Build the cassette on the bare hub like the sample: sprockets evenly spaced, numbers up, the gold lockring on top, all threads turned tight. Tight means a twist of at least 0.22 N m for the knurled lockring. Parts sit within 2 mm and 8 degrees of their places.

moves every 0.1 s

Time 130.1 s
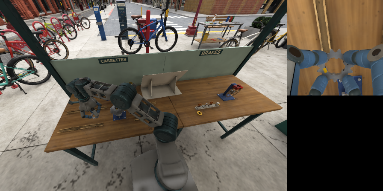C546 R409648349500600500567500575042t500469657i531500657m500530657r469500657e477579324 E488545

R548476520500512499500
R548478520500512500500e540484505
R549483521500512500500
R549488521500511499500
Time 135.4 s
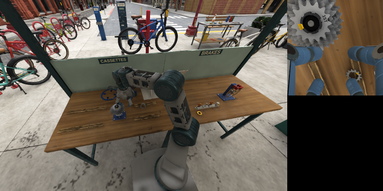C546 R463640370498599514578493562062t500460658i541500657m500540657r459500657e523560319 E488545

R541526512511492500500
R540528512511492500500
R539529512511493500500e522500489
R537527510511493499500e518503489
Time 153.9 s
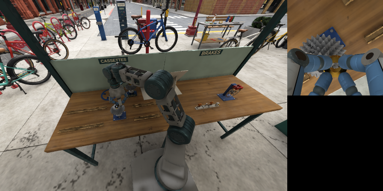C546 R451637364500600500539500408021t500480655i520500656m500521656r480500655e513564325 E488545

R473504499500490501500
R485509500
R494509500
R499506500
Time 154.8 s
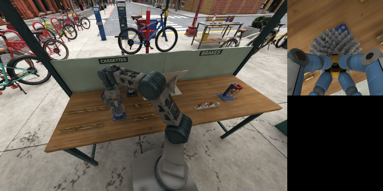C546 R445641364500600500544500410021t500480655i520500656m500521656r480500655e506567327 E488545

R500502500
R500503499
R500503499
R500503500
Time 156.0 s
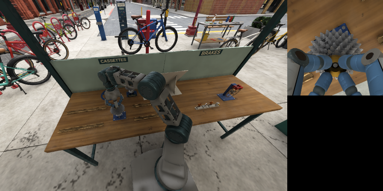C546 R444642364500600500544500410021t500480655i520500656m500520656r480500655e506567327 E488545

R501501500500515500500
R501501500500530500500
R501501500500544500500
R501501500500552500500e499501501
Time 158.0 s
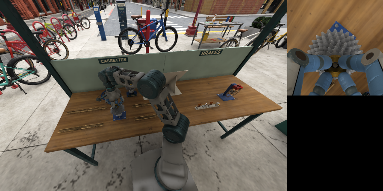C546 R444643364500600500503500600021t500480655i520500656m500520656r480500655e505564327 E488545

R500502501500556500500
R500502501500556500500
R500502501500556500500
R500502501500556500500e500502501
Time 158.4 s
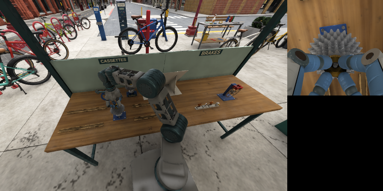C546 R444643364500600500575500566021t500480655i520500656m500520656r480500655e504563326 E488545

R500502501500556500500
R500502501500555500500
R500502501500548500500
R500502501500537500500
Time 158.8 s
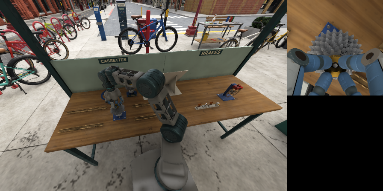C546 R444643364500600500600500503021t500480655i520500656m500520656r480500655e504563326 E488545

R501502501500522500500
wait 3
Rt500504498i491500495m500492496r508500496
Rt500498500i499500499m500499499r500500499
Rt500491501i508500501m500508501r492500501
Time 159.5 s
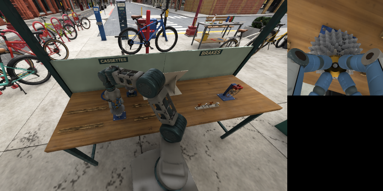C546 R444643364500600500597500476021t500480655i520500656m500520655r480500655e504563326 E488545

Rt500489502i511500502m500511502r488500502
R500501500t500488503i513500503m500512503
Rt500494501r491500502
Rt500498500i503500500m500503500r497500501
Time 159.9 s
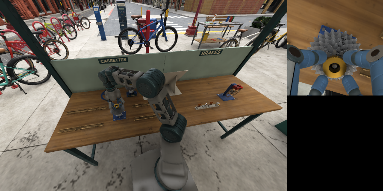C546 R445643364500600500597500476044t500468658i531500658m500531658r469500657e504563326 E488545

hold
R500500500500492500500t500501500
R500500500500477500500r501500500
R500500500500462500500
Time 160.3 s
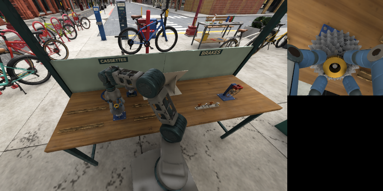C546 R445643364500600500600500491044t500468657i532500657m500532657r468500657e504563326 E488545

R500500500500451500500
R500500500500445500500
R500499500500443500500
R500499500500443500500e502504501
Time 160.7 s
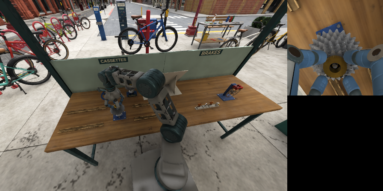C546 R445643364500600500584500554044t500469657i532500657m500532657r469500657e504563326 E488545

R500500500499443500500
R501500500499443500500
R500500500500443500500
R500500500500443500500
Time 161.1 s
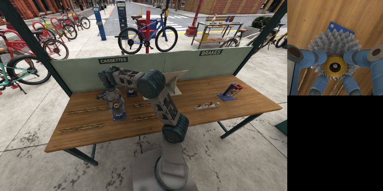C546 R445643364500600500506500600044t500469657i532500657m500532657r469500657e505564327 E488545

R500500500500443500500
R500500501500443500500
R500500500500443500500e501504501
R500500500500444500500
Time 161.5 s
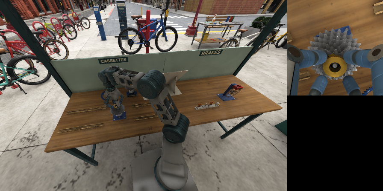C546 R445643364500600500430500572044t500469657i532500657m500532657r469500657e505565327 E488545

R500500500500444500500
R500500500500443500500
R500500499500443500500
R500500500500443500500
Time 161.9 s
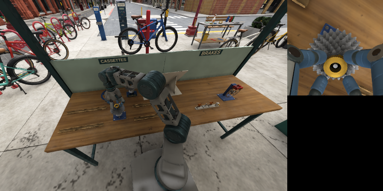C546 R445643364500600500400500498044t500469657i532500657m500532657r469500657e506566327 E488545

R500500500500443500500
R500500500500443500500e501506501
R500500500500443500500
R501500500500443500500
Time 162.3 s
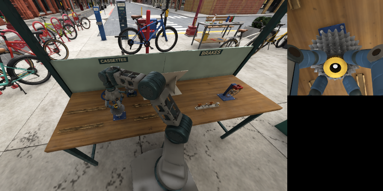C546 R445643364500600500435500424044t500469657i532500657m500532657r469500657e506567327 E488545

R500500500500443500500
R500500500500443500500
R500500500500443500500
R500500500500448500500
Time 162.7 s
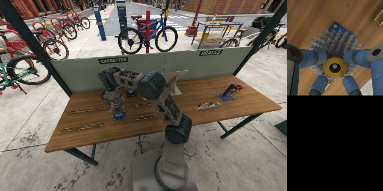C546 R445643364500600500512500401044t500469657i532500657m500532657r469500657e505567327 E488545

R500500500500456500500
R500499500500470500500
R500500500500486500500
R500500500
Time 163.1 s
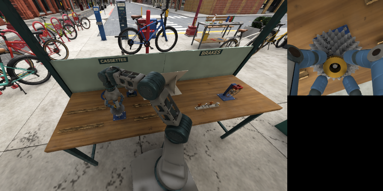C546 R445643364500600500555500416044t500469657i532500657m500532657r469500657e505567327 E488545

hold
Rt500505500i496500500m500496500r505500500
hold
Rt500505500i496500500r505500500
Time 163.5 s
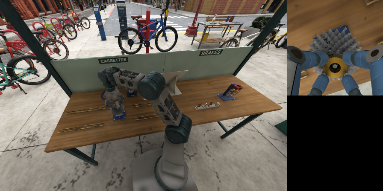C546 R445643364500600500555500416037t500473657i529500657m500529657r472500657e505567327 E488545

Rt500505500i496500500m500496500r505500500
Rt500499500i496500500m500496500r501500500
Rt500499500i496500501
Rt500501499i501500500m500501500r502500499
Rt500506498i495500498m500495498r508500497
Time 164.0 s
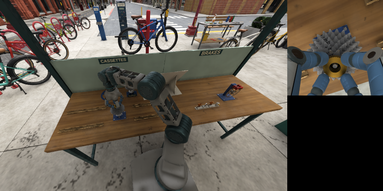C546 R445643364500600500554500416034t500473657i526500658m500527657r473500658e505567327 E488545

Rt500508497i493500496m500493497r510500496
Rt500506498r509500497
R501501500500508500500
R501501500500523500500t500502500i496500499m500497499r505500499
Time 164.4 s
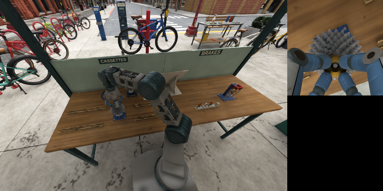C546 R444643364500600500547500412023t500479655i521500655m500521655r479500655e506567327 E488545

R501501500500538500500t500503499i495500498m500496498r506500497
R500501500500548500500t500504499i494500498m500495498r507500497e501502500
R500502500500554500500t500504498i493500497m500493497r508500496
R500502500500556500500t500505498i492500497m500492497r510500496
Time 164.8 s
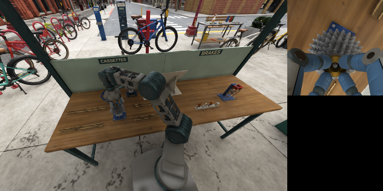C546 R444643364499600500479500402023t500479656i521500655m500521655r479500656e506567327 E488545

R500502500500557499500t500506497i491500496m500491496r511500495
R500502500500556499500
R500502500500556500500
R501502500500556500500
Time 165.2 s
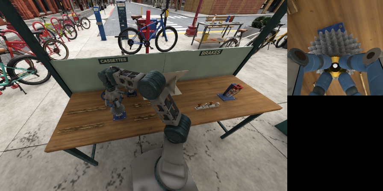C546 R444643364500600500415500448023t500479656i521500655m500521655r480500656e505566327 E488545

R500502500500557500500e500501500
R500502500500557500500
R500502500500556500500
R500502500499556500500
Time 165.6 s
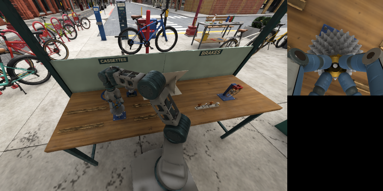C546 R445643364500600500404500526023t500479656i521500655m500521655r480500656e505566327 E488545

R500502500499556500500
R500502500500556500500
R500502500500557499500e499501500
R500502500500557500500
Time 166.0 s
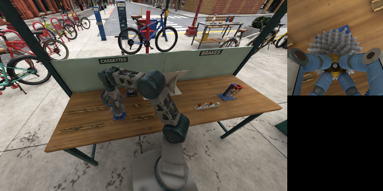C546 R445643364500600500453500588023t500479656i521500655m500521655r480500656e505565327 E488545

R500502500500556500500
R500502500500556500500
R500502500500556500500
R500502500500556500500
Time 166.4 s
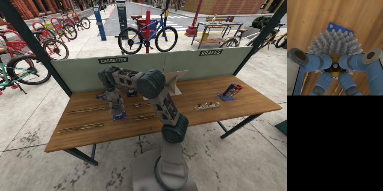C546 R444643364500600500532500595023t500479656i521500655m500521655r480500656e505564327 E488545

R500502501500557500500
R500502501500557500500e500501501
R500502500500556500500
R500502500500556500500
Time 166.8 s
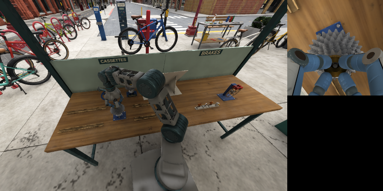C546 R444643364500600500591500542023t500479656i521500655m500521655r480500656e504564327 E488545

R500502500500552500500
R500502500500544500500
R500502500500530500500
R500502500500515500500
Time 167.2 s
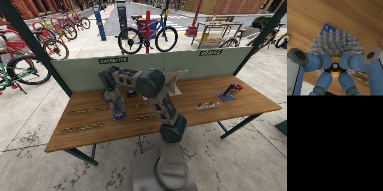C546 R444643364500600500599500489023t500479656i521500655m500521655r480500656e504563326 E488545

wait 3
Rt500502499i495500498m500496498r505500497
Rt500495501i504500501m500504501r496500500
Rt500490502i510500502m500510502r490500502
Rt500488502i511500502m500511502r488500502
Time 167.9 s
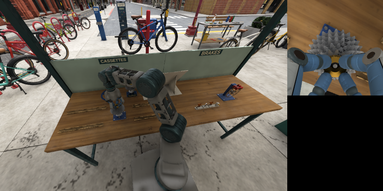C546 R444643364500600500599500487024t500479655i521500655m500522655r479500655e504563326 E488545

Rt500489502i512500502m500509502r490500502
Rt500496501m500504501r495500501
Rt500500501i502500500r499500500
R500499500500497500500t500502500i499500500
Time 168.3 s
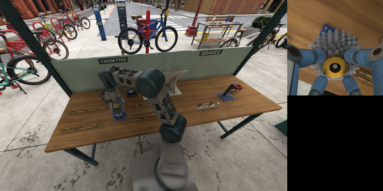C546 R445644364500600500599500487045t500467658i534500657m500531657r468500657e504563326 E488545

R500500501500485500500
R500500500500470500500
R500500500500456500500
R500500500500448500500e502505501
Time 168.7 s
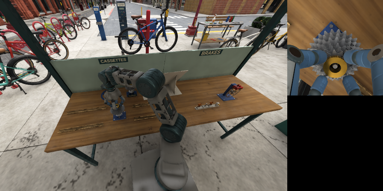C546 R444643364500600500596500527044t500469658i532500657m500532657r468500657e504563326 E488545

R501500500500445500500
R501500500500445500500
R500500500500445500500
R499500500500444500500
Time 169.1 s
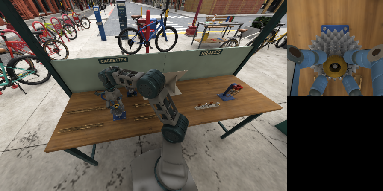C546 R445643364500600500548500588044t500469658i532500657m500532657r468500657e505564327 E488545

R500500500500444500500
R501500500500444500500
R500500500500444500500
R500500500500444500500e501506502
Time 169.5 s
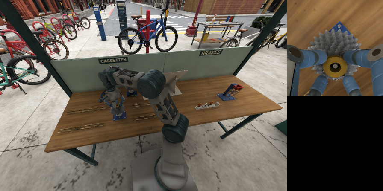C546 R445643364500600500469500595044t500469658i532500657m500532657r468500657e505564326 E488545

R500500500500444500500
R501500500500445500500
R499500500500444500500
R499500500500444499500
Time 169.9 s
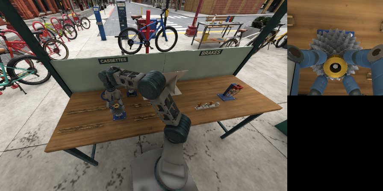C546 R445643364499600500409499542044t500469658i532500657m500532657r468500657e506566327 E488545

R500500500500444500500
R500500500500445500500
R501499500500445500500
R500499500500444500500
